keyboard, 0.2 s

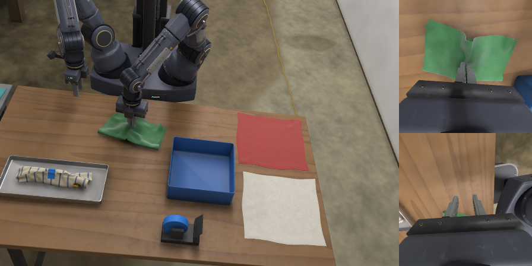R -336 1141 1245, 0 100 0, 12 0 99, 34. L -115 1199 1140, 0 100 0, 98 0 -19, 2. Base. Camera 1248, 9 73 68, 99 -12 0

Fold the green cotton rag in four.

L> r9 x2
